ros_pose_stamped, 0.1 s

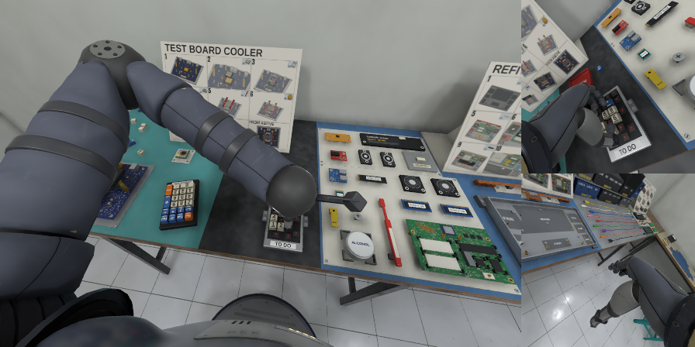R 109 -700 1007, 0 0 -100, 53 -85 0, 96, tips 15 -12 123, 21 106 124, 4 106 125, -13 107 122, -28 104 102. L 358 -19 891, -16 0 -99, -99 -1 16, 23, tips 17 -20 107, 16 -73 108, 6 -43 74, -10 -41 65, -21 -39 59. Base. Camera 125 12 1336, 61 10 -78, 16 -99 0
right_pose: {position: {x: 0.1091, y: -0.7003, z: 1.0071}, orientation: {x: -0.961, y: -0.275, z: 0.000, w: 0.000}}
right_gripper: {position: 0.0960}
right_thumb: {thumb_x: 0.0150, thumb_y: -0.0120, thumb_z: 0.1231}
right_index: {index_x: 0.0211, index_y: 0.1057, index_z: 0.1242}
right_middle: {middle_x: 0.0040, middle_y: 0.1063, middle_z: 0.1253}
right_ring: {ring_x: -0.0125, ring_y: 0.1067, ring_z: 0.1216}
right_little: {little_x: -0.0281, little_y: 0.1044, little_z: 0.1022}
left_pose: {position: {x: 0.3578, y: -0.0193, z: 0.8905}, orientation: {x: 0.709, y: -0.701, z: -0.055, w: 0.056}}
left_gripper: {position: 0.0231}
left_thumb: {thumb_x: 0.0166, thumb_y: -0.0203, thumb_z: 0.1068}
left_index: {index_x: 0.0164, index_y: -0.0735, index_z: 0.1078}
left_middle: {middle_x: 0.0063, middle_y: -0.0434, middle_z: 0.0741}
left_ring: {ring_x: -0.0101, ring_y: -0.0409, ring_z: 0.0649}
left_little: {little_x: -0.0213, little_y: -0.0393, little_z: 0.0591}
base: {forward: 0.0000, left: 0.0000, turn_left: 0.000}

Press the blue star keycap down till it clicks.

right_pose: {position: {x: 0.1088, y: -0.7003, z: 1.0070}, orientation: {x: -0.961, y: -0.275, z: 0.000, w: 0.000}}
left_pose: {position: {x: 0.3579, y: -0.0195, z: 0.8855}, orientation: {x: 0.709, y: -0.701, z: -0.055, w: 0.056}}
left_thumb: {thumb_x: 0.0166, thumb_y: -0.0204, thumb_z: 0.1067}
left_index: {index_x: 0.0161, index_y: -0.0735, index_z: 0.1078}
left_middle: {middle_x: 0.0063, middle_y: -0.0434, middle_z: 0.0738}
left_ring: {ring_x: -0.0101, ring_y: -0.0399, ring_z: 0.0659}
left_little: {little_x: -0.0209, little_y: -0.0394, little_z: 0.0592}
base: {forward: -0.0001, left: 0.0000, turn_left: 0.000}
